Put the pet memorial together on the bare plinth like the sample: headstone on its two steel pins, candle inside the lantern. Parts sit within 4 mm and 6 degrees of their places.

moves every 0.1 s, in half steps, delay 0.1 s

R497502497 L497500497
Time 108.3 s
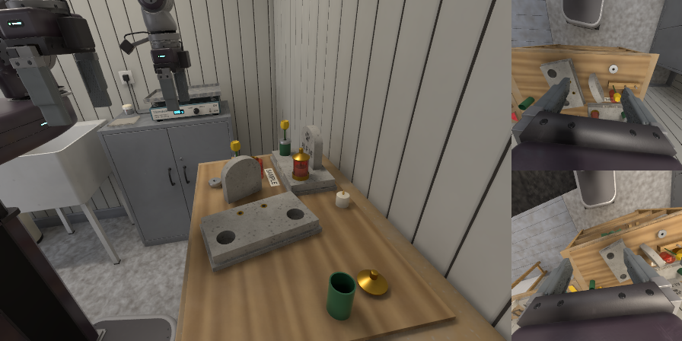C529 R432520343499600499500501600094e381418319 L449532409500600500499500600094e398425405

B500500497
B502501491
B503503481
B505505471
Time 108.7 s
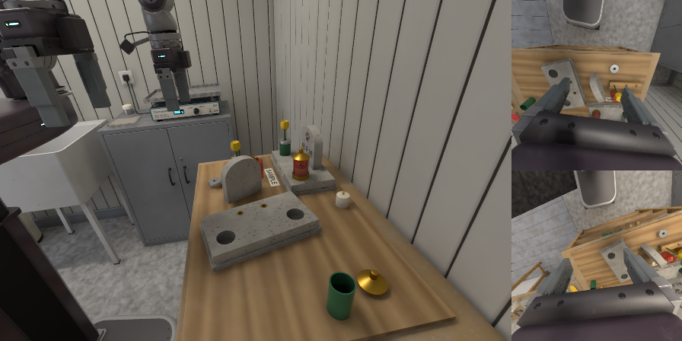C529 R432520342499600499501501600094e381418319 L451532407500600500501500600094e399425404

R499500498 B507506462
B509506454
B510507445
B511509438
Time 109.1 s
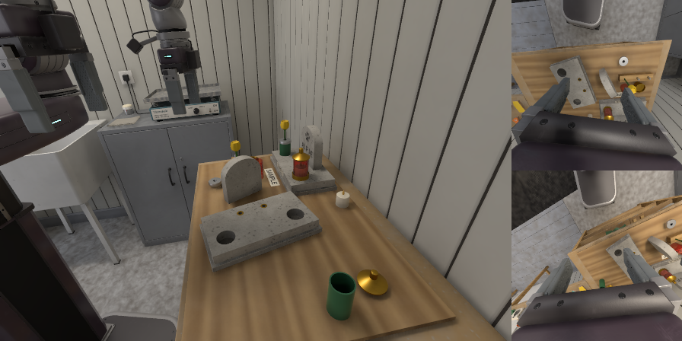C529 R433520333499600499515501599094e379418317 L460532395500600500514500599094e409425399

B512510432
B513510426
B514510421
B514511419
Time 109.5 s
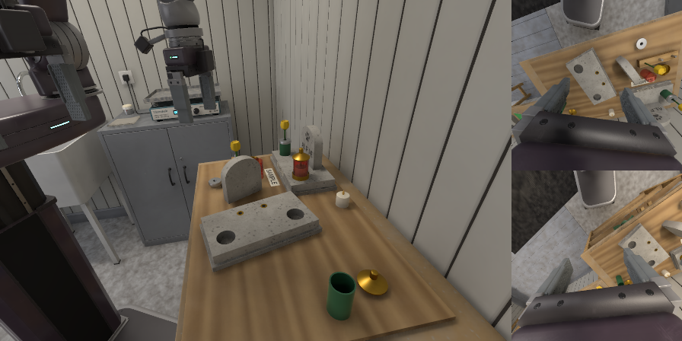C529 R432520319499600500536501593094e376418315 L471532375500600500535500594094e422425389

B515511416
B515511416
B515511416
B515512416
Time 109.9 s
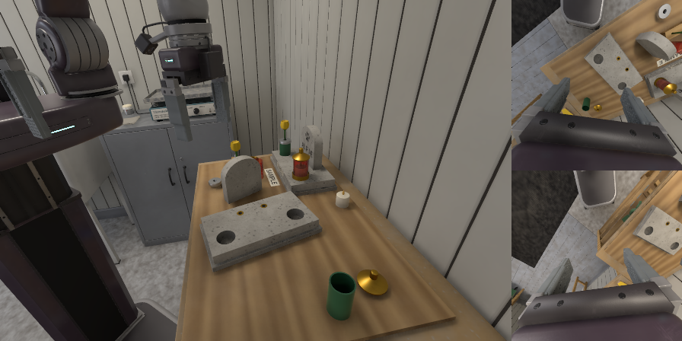C529 R427520306499600500555501584094e372418314 L478532351500600500554500584094e431425378

B515511419
B514511423
B513510427
B512509433
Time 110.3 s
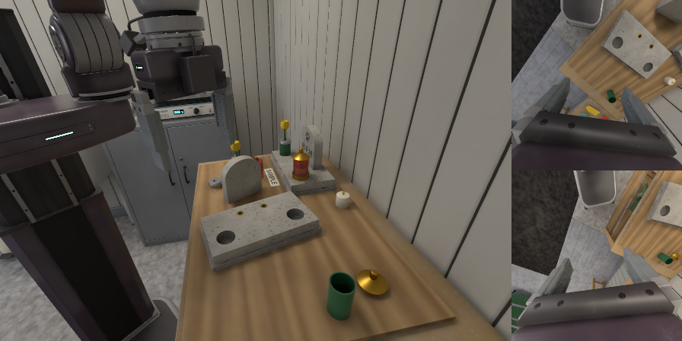C529 R419520292499600500574501567094e366418313 L479532323500600500574500568094e442425358

B511508440
B509508447
B508507454
B506505464
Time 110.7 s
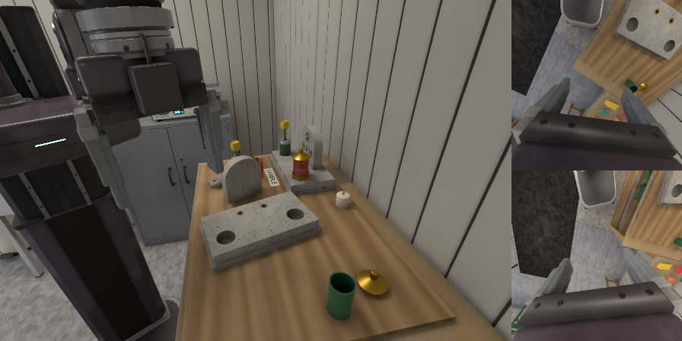C529 R412520285499600500583500555094e364418314 L476532307500600500583500556094e444425349

B505504473
B503502483
B501501492
hold
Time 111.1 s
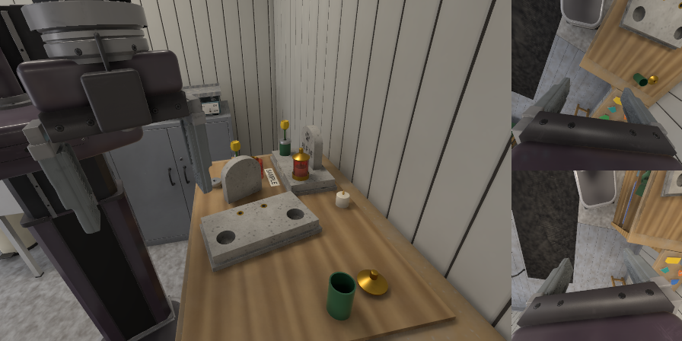C529 R408520282499600500587501549094e362418314 L474532299500600500586500550094e445425342

hold
hold
hold
hold
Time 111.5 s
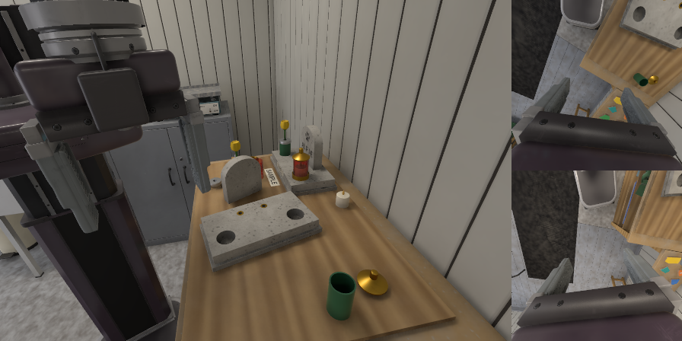C529 R408520282499600500587501549094e362418314 L474532299500600500586500550094e445425342

hold
hold
hold
R495504503 L495504503
R496518501e520524489 L498516501e515526490
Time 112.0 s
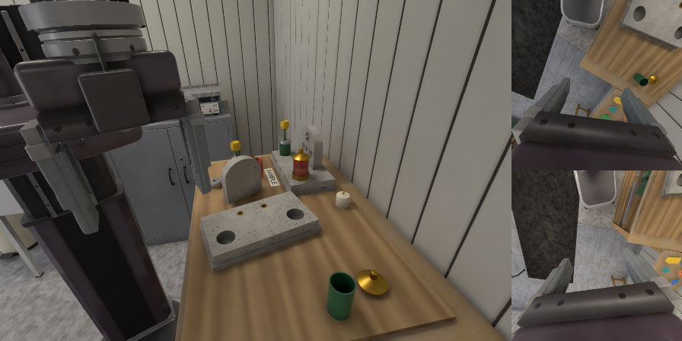C529 R408520282499600500587501549094e362418314 L474532299500600500586500550094e445425342

R496534501e520542489 L498534501e513544489
R496544501e517552490 L496544501e513554489
R496542501e517550490 L496540501e513552491
R496530501e517538490 L496530501e513540491
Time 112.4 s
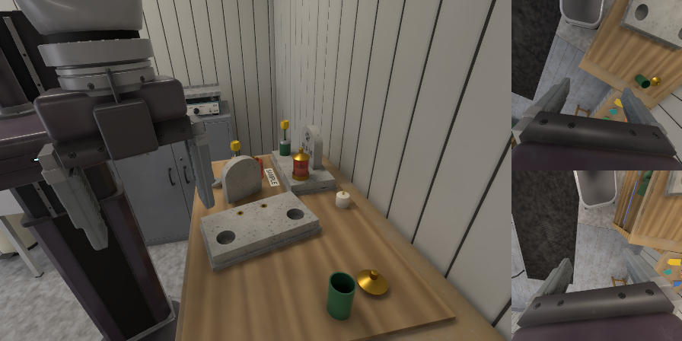C529 R408526282499600500587501549094e362424314 L474538299500600500586500550094e446431342

R496514501e517522490
hold
hold
hold
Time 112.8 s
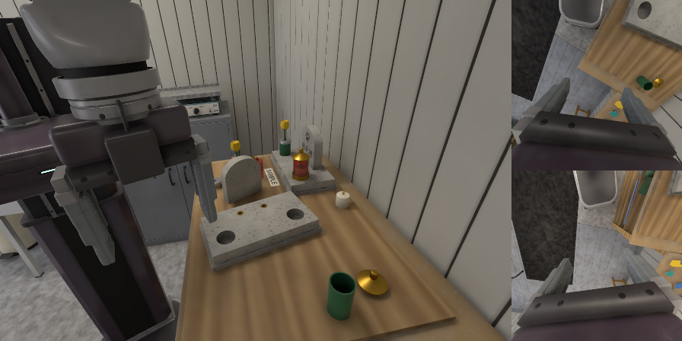C529 R408530282499600500587501549094e362428314 L474542299500600500586500550094e445435342

hold
L509510505500500500472
L524520509
L548534515
L567544521
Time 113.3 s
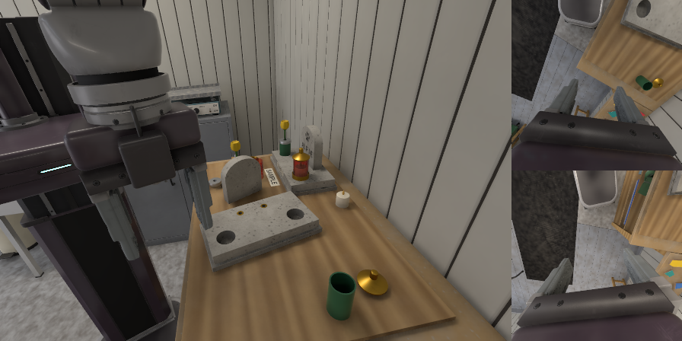C529 R408530282499600500587501549094e362428314 L478545300499600500587501550066e449437340

L578552524501498498500
L580556527
L576558526
L576558526499498498500
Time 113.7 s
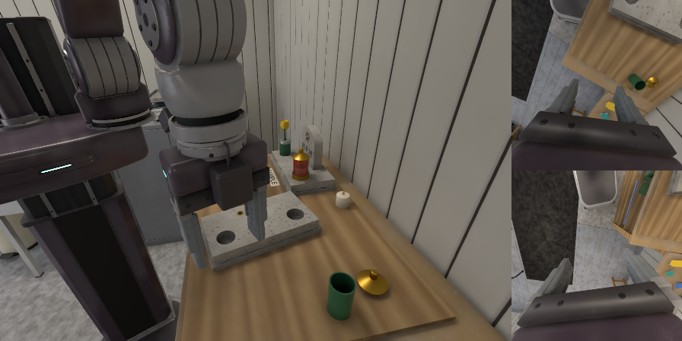C529 R408530282499600500587501549094e362428314 L495556305499600500586501551066e462446337

L576560524
L576562524
L575564523
L573564523501498498500
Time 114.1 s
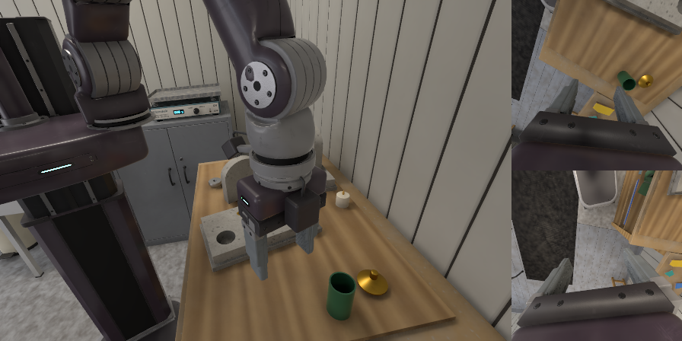C529 R408530282499600500587501549094e362428314 L511568310499600500586501552066e476457336

L571566522
L571566522
L565562520
L555556520
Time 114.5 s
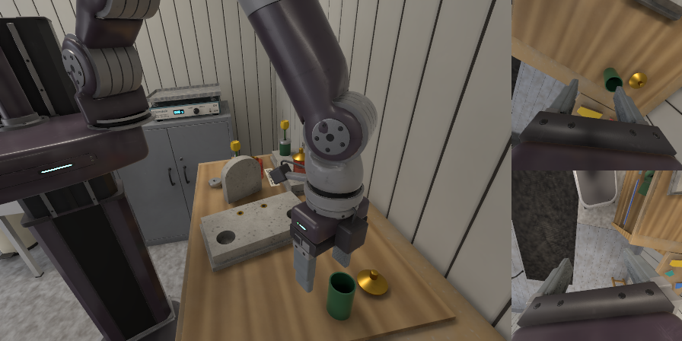C529 R408530282499600500587501549094e362428314 L526582314499600500585501552066e487472337

L539542515
L524526509499498498500
L507512504
L499504502
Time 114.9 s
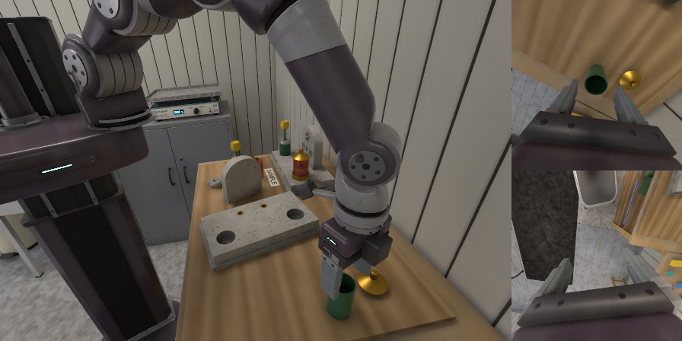C529 R408530282499600500587501549094e362428314 L534590317499600500585501553066e491479338

hold
hold
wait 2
L493498502
L493496502
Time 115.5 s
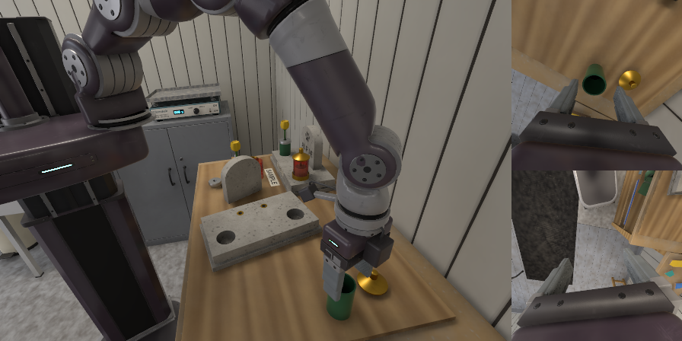C529 R408530282499600500587501549094e362428314 L535590317500600500585500553066e491479338

hold
hold
hold
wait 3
L489510501
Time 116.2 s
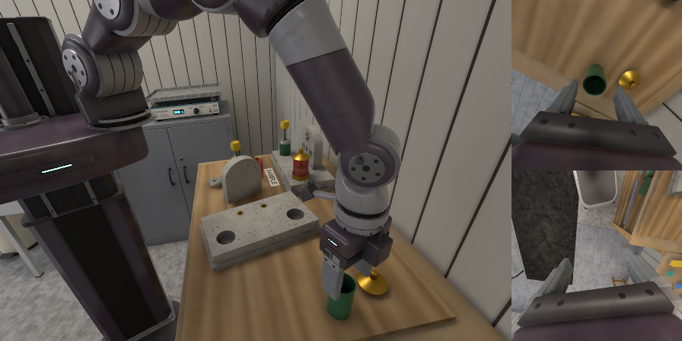C529 R408530282499600500587501549094e362428314 L534590317500600500585500553066e491479338

L485520500
L487532501
L494536500
L498530501
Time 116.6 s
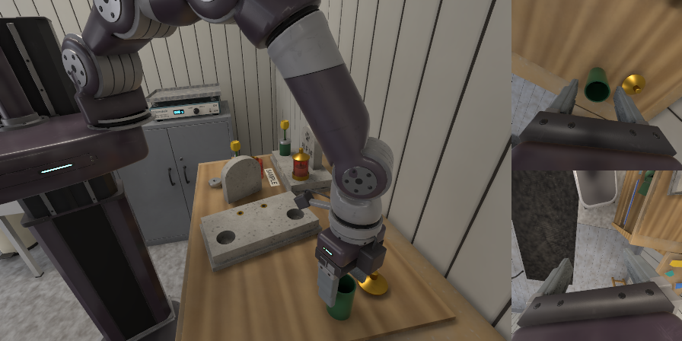C529 R408530282499600500587501549094e362428314 L533596317500600500585500553066e492483337

L498518501
L495508503
hold
hold
